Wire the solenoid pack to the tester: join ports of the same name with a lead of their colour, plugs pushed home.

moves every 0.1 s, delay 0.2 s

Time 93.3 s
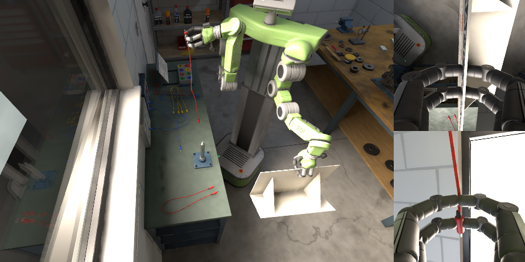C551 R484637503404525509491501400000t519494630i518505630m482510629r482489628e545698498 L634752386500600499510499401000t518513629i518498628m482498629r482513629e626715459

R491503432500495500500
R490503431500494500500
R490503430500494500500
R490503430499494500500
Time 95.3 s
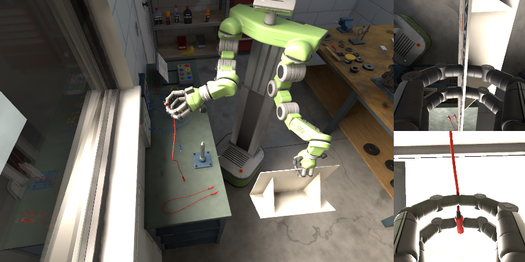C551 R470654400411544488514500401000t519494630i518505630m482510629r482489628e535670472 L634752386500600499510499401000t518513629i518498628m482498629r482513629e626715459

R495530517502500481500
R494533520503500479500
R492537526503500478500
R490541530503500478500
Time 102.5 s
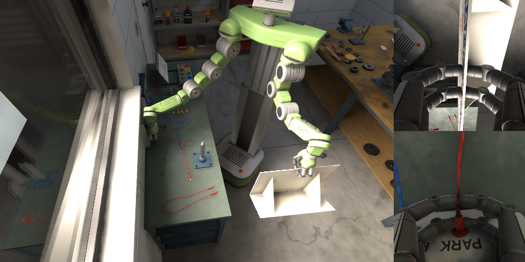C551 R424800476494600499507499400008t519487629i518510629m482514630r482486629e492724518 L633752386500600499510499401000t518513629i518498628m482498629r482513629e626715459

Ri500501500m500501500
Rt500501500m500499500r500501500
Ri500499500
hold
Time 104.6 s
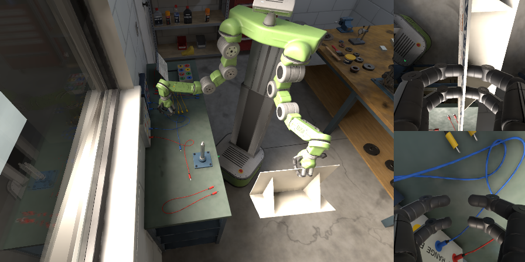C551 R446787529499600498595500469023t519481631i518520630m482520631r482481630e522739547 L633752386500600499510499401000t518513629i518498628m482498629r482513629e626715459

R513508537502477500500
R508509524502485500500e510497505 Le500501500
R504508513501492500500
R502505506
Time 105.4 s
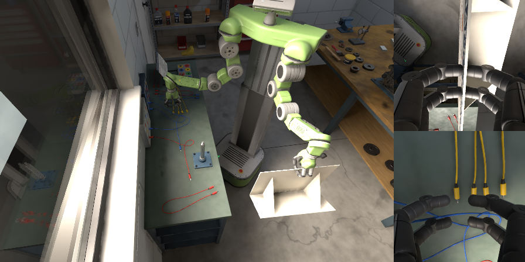C551 R453792549500600500599500513023t519481631i518520630m482520631r482481630e529738551 L633752386500600499510499401000t518513629i518498628m482498629r482513629e626716459

R498512505500499500500
R496522508
R495529510500498500500
R495531510500498500500
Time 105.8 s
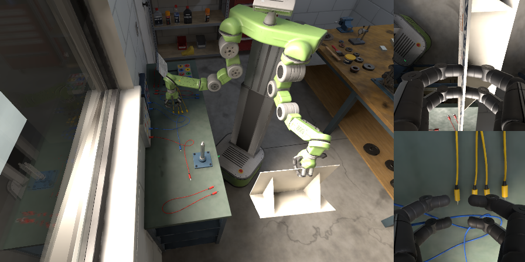C551 R452795550500600500599500513023t519481631i518520630m482520631r482481630e529739552 L633752386500600499510499401000t518513629i518498628m482498629r482513629e626716459

R496528509500498500500
R497523505
R498517502
R497512501
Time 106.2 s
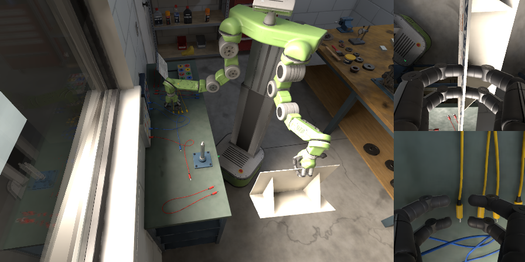C551 R450807553501600500599499516023t519481631i518520630m482520631r482481630e526742552 L633752386500600499510499401000t518513629i518498628m482498629r482513629e626716459

R495508500
R494505500
R495505500
R497504500
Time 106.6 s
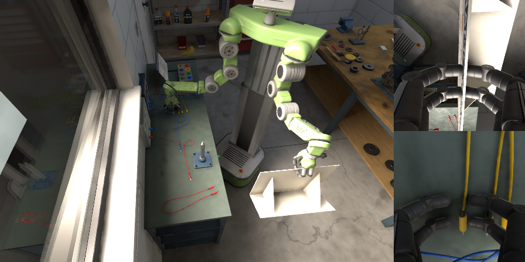C551 R448812553500600500599500516023t519481631i518520630m482520631r482481630e524743552 L633752386500600499510499401000t518513629i518498628m482498629r482513629e626716459

R499502500
hold
hold
Ri500499501
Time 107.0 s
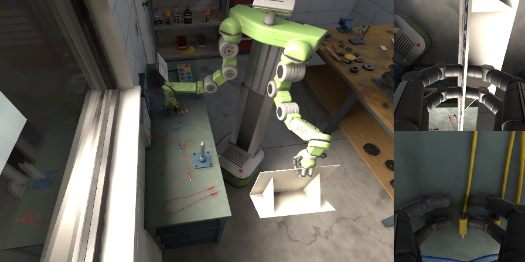C551 R447813553500600500599500516023t519481630i518520630m482519630r482481630e523743552 L633752386500600499510499401000t518513629i518498628m482498629r482513629e626716459

Rr500500501
R501502501t500502501i500498501m500498501r500502501
Rt500504500i500495500m500495500r500505500
Rt500504500
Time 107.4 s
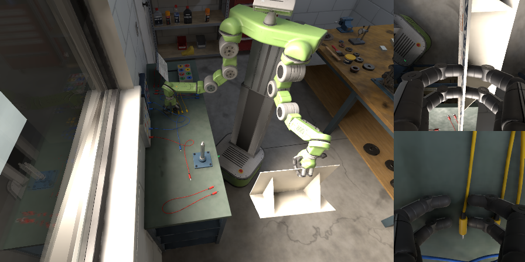C551 R447813553500600500599500516021t519481631i518519630m482519630r482481631e523743552 L633752386500600499510499401000t518513629i518498628m482498629r482513629e626716459

Rt500504500i500495500m500495500r500505500
Ri500496500m500496500r500505500
Rt500503500i500496500m500496500
Rt500503500i500496500m500500501r500499500
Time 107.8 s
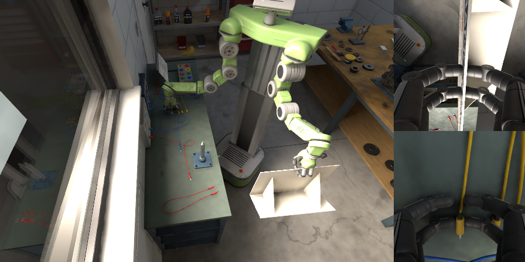C551 R447813553500600500599500516011t519486630i518513630m482513630r482487630e523743552 L633752386500600499510499401000t518513629i518498628m482498629r482513629e626716459

Rt500503500i500496500m500501500r500499500
Rt500504500i500496500
Ri500496500
Rt500503501i500496501
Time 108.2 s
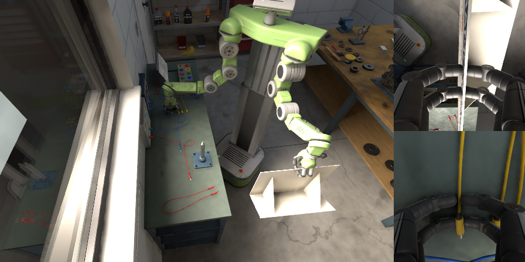C551 R447813553500600500599500516002t519490630i518509630m482513630r482487630e523743552 L633752386500600499510499401000t518513629i518498628m482498629r482513629e626716459

Rt500504500i500495500
Ri500495500
Rt500500499i500498499m500499500r500501500
Rt500508494i500486491m500486493r500514493
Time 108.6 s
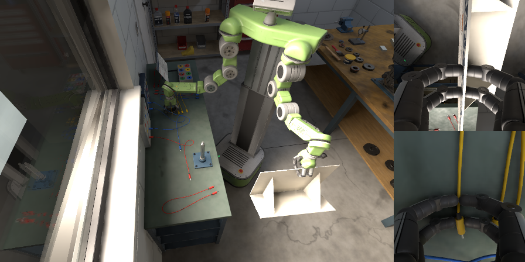C551 R447813553500600500599500516000t519492631i518507631m482514630r482487630e523743552 L634752386500600499510499401000t518513629i518498628m482498629r482513629e626716459

Rt500516487i500475480m500475483r500525482
Rt500522482i500469471m500470475r500530474
Ri500470472r500530475
Rt500520484i500470473m500472477r500529476
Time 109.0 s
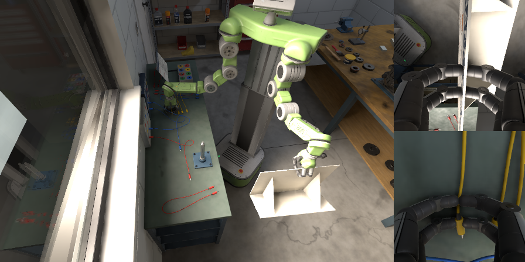C551 R447813553500600500599500516000t519494629i518505629m482510628r482489629e523743552 L633752386500600499510499401000t518513629i518498628m482498629r482513629e626716459

Ri500471474r500529477
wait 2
R501498500
R501494501
R500487503499502500500 Lt500490494i500517485m500517485r500482488
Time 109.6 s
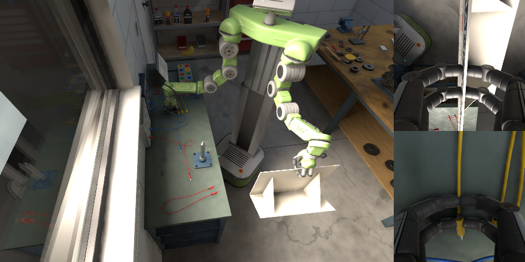C551 R447813553500600500599500516000t519495628i518505629m482510628r482490628e523743552 L633752386500600499510499401000t518513629i518498628m482498629r482513629e626716459

R500481505497505500500
R501472509493510500500
R502465513490515499500
R502457518487520500500
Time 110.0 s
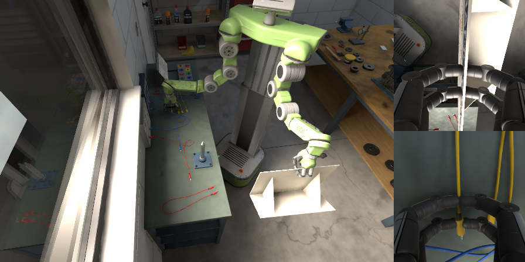C551 R447806554500600495600501509000t519495628i518505629m482510628r482490628e524741553 L633752386500600499510499401000t518513629i518498628m482498629r482513629e626716459

R503452522484525501500
R504448525481529503500
R505445526479533505500
R505443526480535508500
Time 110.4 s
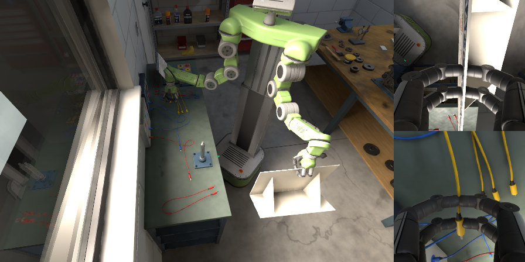C551 R448787562492597475597501475000t519495628i518505629m482510628r482490628e526738558 L633752386500600499510499401000t518513629i518498628m482498629r482513629e626716459

R506443525482535510500
R506447521486533510500
R505452518489531510500e517508498
R503453516490530510500
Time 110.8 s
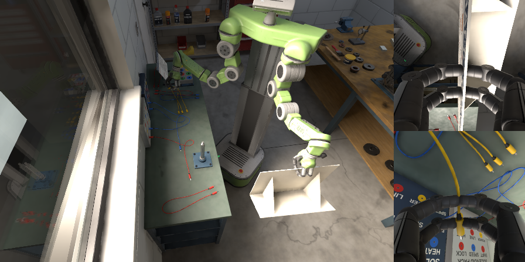C551 R449764571464585462574501432000t519495629i518505629m482510628r482490628e534739559 L633752386500600499510499401000t518513629i518498628m482498629r482513629e626716459

R503452515492531511500
R504449514493532512500i500470473
R505445515495535513500
R504439516496538515500
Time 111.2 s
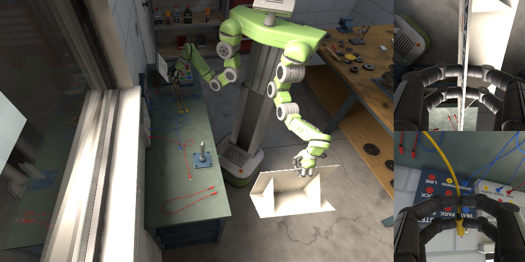C551 R450743577437574476537501407000t519494629i518505629m482510628r482490628e537747559 L633752386500600499510499401000t518513629i518498628m482498629r482513629e626716458

R504435516498537516500
R504434514500534516500
R503434513502530514500
R501434513503526512500e461482508
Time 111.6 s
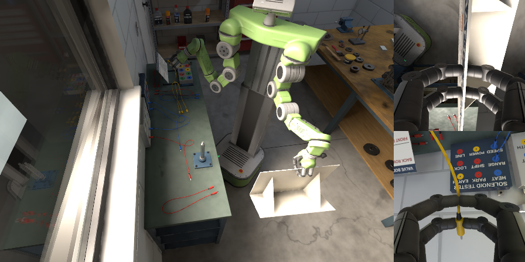C551 R451717585419558511486500401000t519494629i518505629m482510628r482490628e536747558 L634752386500600499510499401000t518513629i518498628m482498629r482513629e626716459

R501434512503520510500e453475508
R500434511503514509500
R501433510503511507500
R502434510504509506500
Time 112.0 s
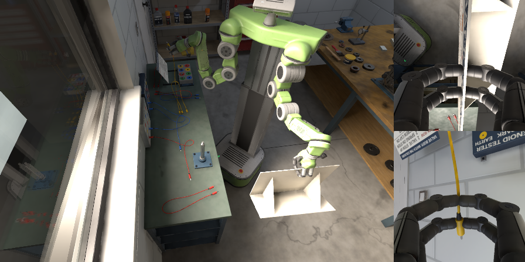C551 R451689589419544538458500409000t519494629i518505629m482510628r482490628e519736561 L633752386500600499510499401000t518513629i518498628m482498629r482513629e626716459

R503432509504507507500
R503432509504507507500
R503436508504507506500
R502442507504506506500
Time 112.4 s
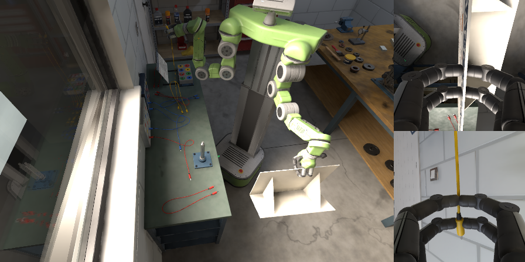C551 R452662593420535549448500415000t519494629i518505629m482510628r482490628e507716562 L633752386500600499510499401000t518513629i518498628m482498629r482513629e626716459

R501452507503505505500
R501460507503504504500
R502472505502503503500
R502481503502502503500
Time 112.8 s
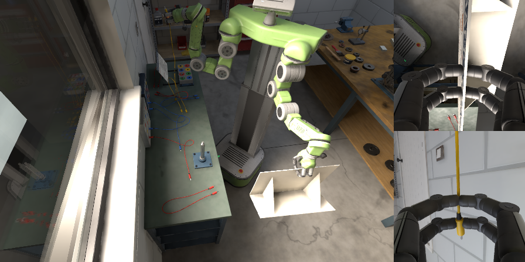C551 R452641596422529556442500419000t519494629i518505629m482510628r482490628e500700561 L633752386500600499510499401000t518513629i518498628m482498629r482513629e626716459

R502490502
hold
hold
hold
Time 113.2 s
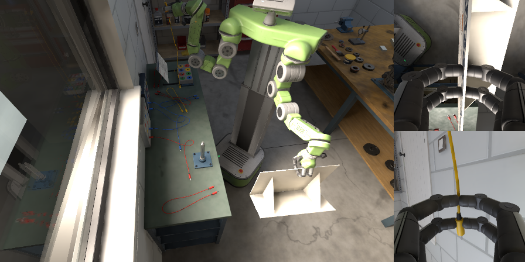C551 R452636596423526558440500420000t519494629i518505629m482510628r482490628e499696561 L633752386500600499510499401000t518513629i518498628m482498629r482513629e626716459

hold
hold
R501501502
hold
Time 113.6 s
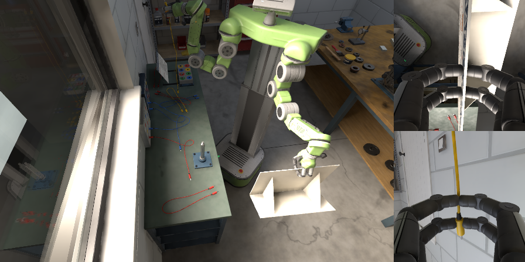C551 R452636596423525558440500420000t519494629i518505629m482510628r482490628e499697561 L633752386500600499510499401000t518513629i518498628m482498629r482513629e626716459

hold
hold
hold
hold
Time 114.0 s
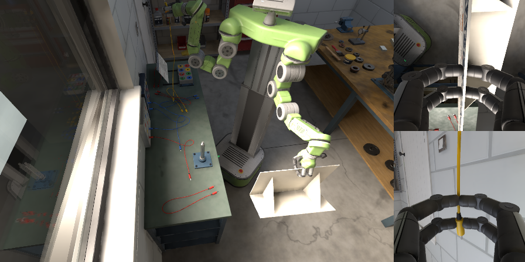C551 R452636596423525558440500420000t519494629i518505629m482510628r482490628e499697561 L633752386500600499510499401000t518513629i518498628m482498629r482513629e626716459

hold
hold
hold
hold
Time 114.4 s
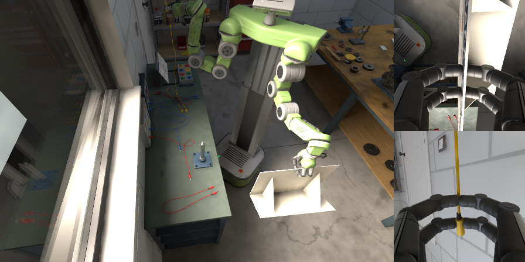C551 R452636596423525558440500420000t519494629i518505629m482510628r482490628e499697561 L633752386500600499510499401000t518513629i518498628m482498629r482513629e626716459

hold
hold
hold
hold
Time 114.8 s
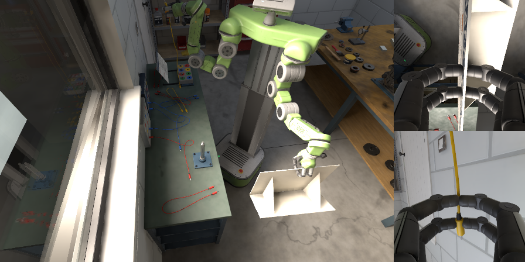C551 R452636596423525558440500420000t519494629i518505629m482510628r482490628e499697561 L633752386500600499510499401000t518513629i518498628m482498629r482513629e626716459

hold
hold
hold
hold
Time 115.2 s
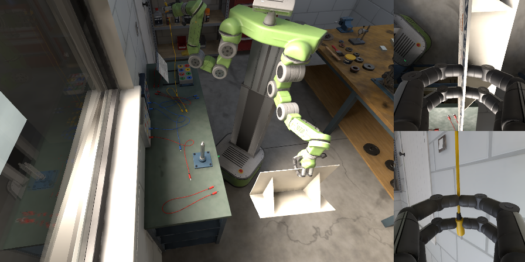C551 R452636596423525558440500420000t519494629i518505629m482510628r482490628e499697561 L633752386500600499510499401000t518513629i518498628m482498629r482513629e626716459

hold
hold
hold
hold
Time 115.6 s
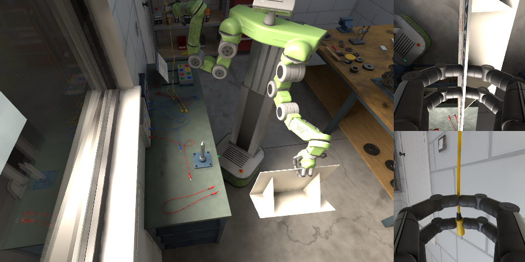C551 R452636596423525558440500420000t519494629i518505629m482510628r482490628e499697561 L633752386500600499510499401000t518513629i518498628m482498629r482513629e626716459

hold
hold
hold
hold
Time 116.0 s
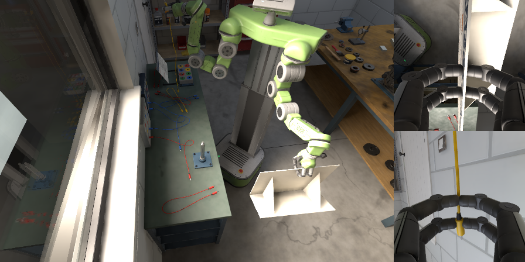C551 R452636596423525558440500420000t519494629i518505629m482510628r482490628e499697561 L633752386500600499510499401000t518513629i518498628m482498629r482513629e626716459

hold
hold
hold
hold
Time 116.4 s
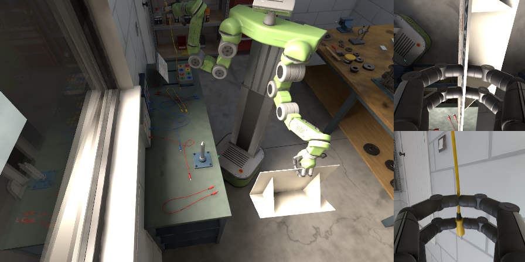C551 R452636596423525558440500420000t519494629i518505629m482510628r482490628e499697561 L633752386500600499510499401000t518513629i518498628m482498629r482513629e626716459

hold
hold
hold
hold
